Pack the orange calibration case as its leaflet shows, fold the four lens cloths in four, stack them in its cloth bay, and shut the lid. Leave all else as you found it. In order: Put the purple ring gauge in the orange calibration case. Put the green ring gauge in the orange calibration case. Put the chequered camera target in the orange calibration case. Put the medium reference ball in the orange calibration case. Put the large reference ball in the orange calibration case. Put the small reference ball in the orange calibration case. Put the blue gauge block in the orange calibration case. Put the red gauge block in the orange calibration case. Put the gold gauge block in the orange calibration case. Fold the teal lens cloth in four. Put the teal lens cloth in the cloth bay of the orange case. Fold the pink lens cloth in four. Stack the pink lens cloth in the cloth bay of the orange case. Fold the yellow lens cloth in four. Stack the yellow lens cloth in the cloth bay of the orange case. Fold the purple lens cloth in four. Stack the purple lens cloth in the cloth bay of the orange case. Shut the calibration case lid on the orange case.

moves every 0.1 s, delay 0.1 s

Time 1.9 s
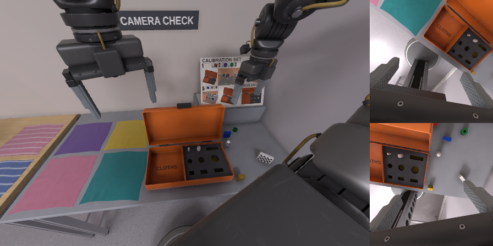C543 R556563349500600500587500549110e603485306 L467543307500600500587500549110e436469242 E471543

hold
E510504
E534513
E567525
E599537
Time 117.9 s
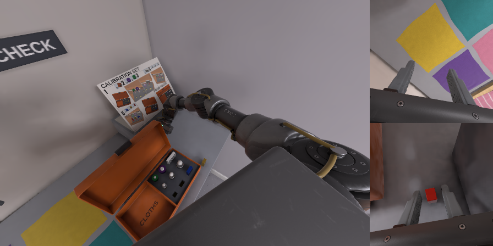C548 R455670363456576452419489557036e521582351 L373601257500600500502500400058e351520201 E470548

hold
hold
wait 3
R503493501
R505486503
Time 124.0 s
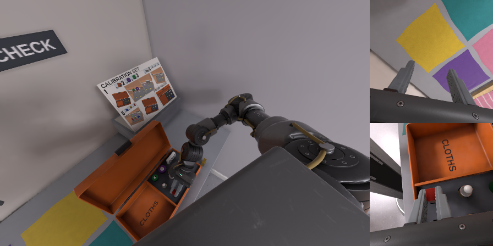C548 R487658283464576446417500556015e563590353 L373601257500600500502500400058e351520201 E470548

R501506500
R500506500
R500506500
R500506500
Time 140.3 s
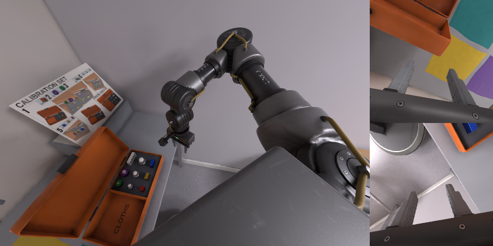C548 R495630326500600501417499556051e538536359 L373600257500600500502500400058e351519202 E470548

R496500500 L497501499 B493500496
L497501498 B484500502
B469500502
B456500501
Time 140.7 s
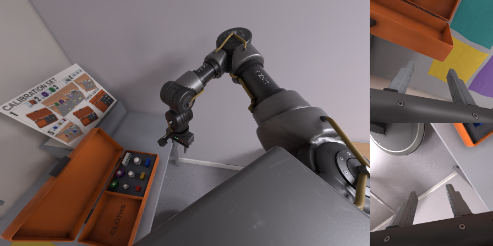C548 R495631325500600500417500556051e539535357 L373601256500600500502500400058e352519200 E470548

B447500500
B441500500
B439500500
B442500500
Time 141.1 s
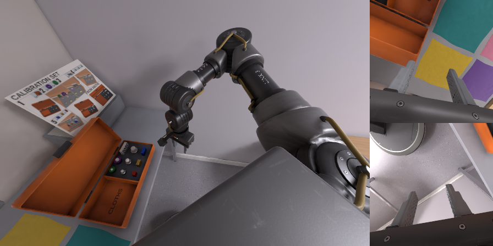C548 R494630325500600501417499556051e537536359 L373600257500600500502500400058e351520202 E470548

B449500500
R499501502 B460500500
B473500500
B487500501
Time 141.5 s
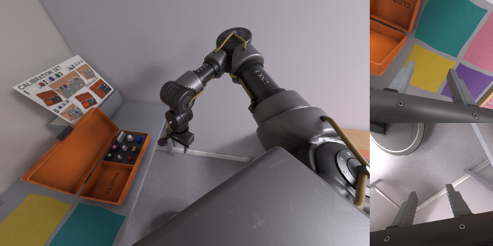C548 R494630326500600501417499556051e538536359 L373600257500600500502500400058e351520202 E470548

B496500505
B499500513
B498500525
L500500497 B496500536
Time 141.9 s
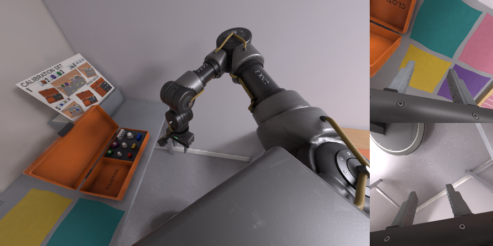C548 R495631325500600500417500556051e537536357 L373601256500600500502500400058e352519198 E470548

R500498495 B494500545
L501499495 B493500554
B492500562
B491500568
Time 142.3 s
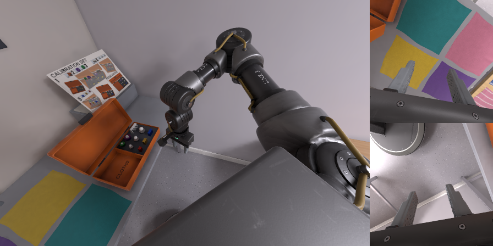C548 R494630325500600501417499556051e538536359 L373600257500600500502500400058e351520201 E470548

R499500501 L499500501 B490500574
B489500579
B489500581
B489500582
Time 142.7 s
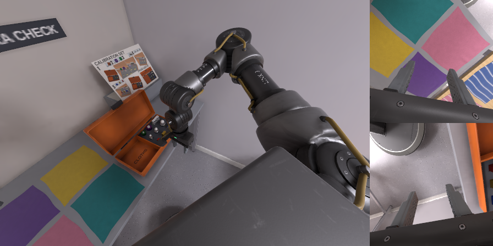C548 R494630325500600500417500556051e538536358 L373601256500600500502500400058e352520200 E470548

B489499583
L501500501 B489499582
B490500578
B490500573
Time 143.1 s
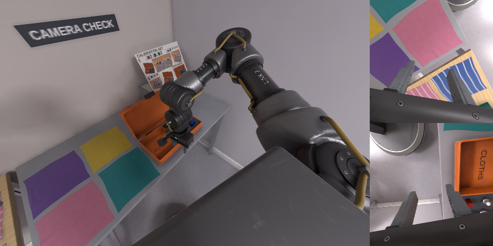C548 R494630325500600500417500556051e534536359 L373601256500600500502500400058e352520196 E470548

B490500568
B491500561
B493500553
B495500543
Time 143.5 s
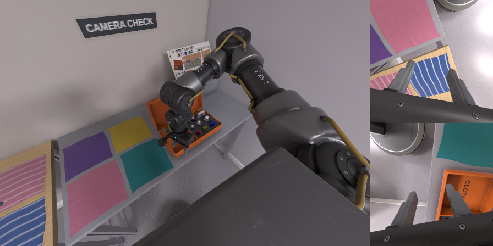C548 R494630325500600501417500556051e535536359 L373601256500600500502500400058e352520198 E470548

R501501502 L501500502 B496500533
B497500522
R502500501 L501499502 B498500511
R502500500 L501499502
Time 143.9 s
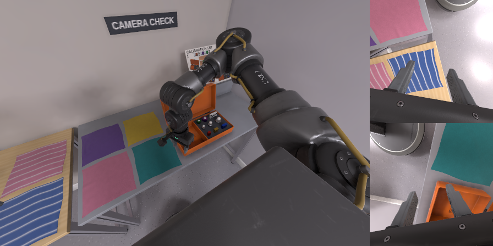C548 R494630325500600501417500556051e538536359 L373601256500600500502500400058e352520201 E470548

hold
hold
hold
hold
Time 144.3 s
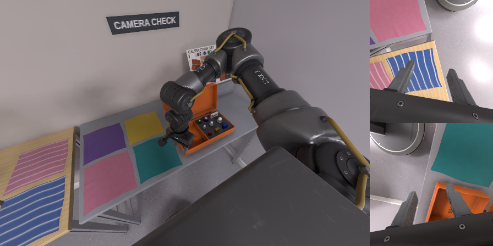C548 R494630325500600500417500556051e538536358 L373600257500600500502500400058e351520201 E470548

hold
hold
hold
hold
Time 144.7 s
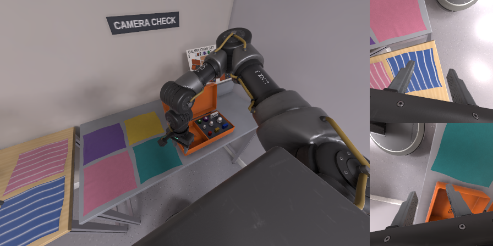C548 R495630325500600501417500556051e538536359 L373601257500600500502500400058e352520201 E470548

R500503500 L500503500
R500510500e500510500 L500510500e500509500
R500518500e500519500 L500518500e500519500
R500525500e500525500 L500524500e500525500
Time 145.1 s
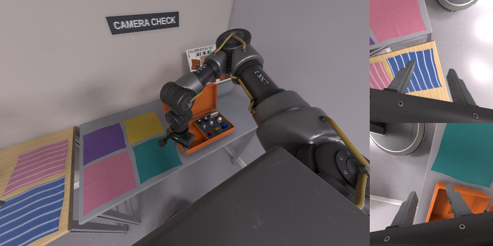C548 R494631325500600501417499556051e538536359 L373601257500600500502500400058e351520201 E470548

R500525500e500524500 L500525501e500525500
R500523500e500523500 L500523500e500523500
R500514500e501515500 L500515500e501516499
hold
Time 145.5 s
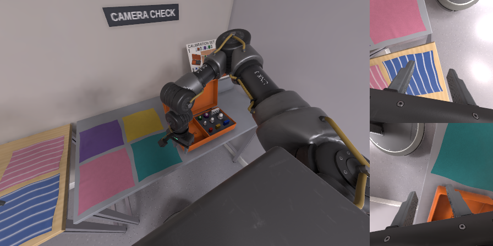C548 R495631325500600500417500556051e538536358 L373601257500600500502500400058e351520201 E470548

hold
hold
hold
R500501500
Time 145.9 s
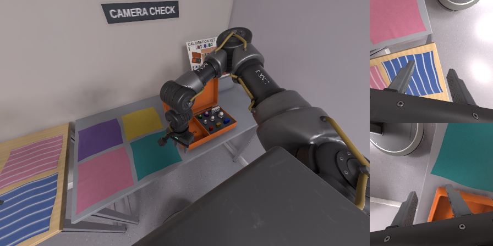C548 R494630325500600501417499556051e538535359 L373600257500600500502500400058e351519201 E470548

E501500
E516499
E544497
E573494
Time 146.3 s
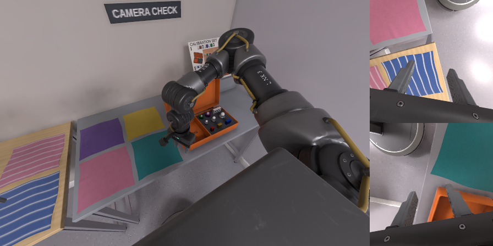C548 R497630325500600501419500559051e542536357 L374600261500600500499500400058e351519206 E472548

E589493
E582493
E556496
hold
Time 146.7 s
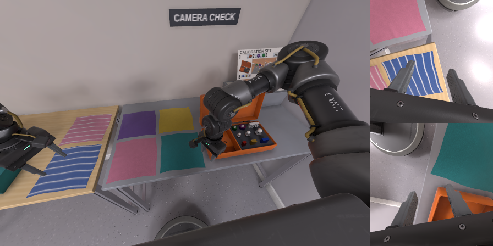C546 R529631320500600501443500582051e582536335 L391601301500600500465500406058e351520256 E491546

hold
hold
hold
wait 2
R500500503500502500500 L507503506e506495508
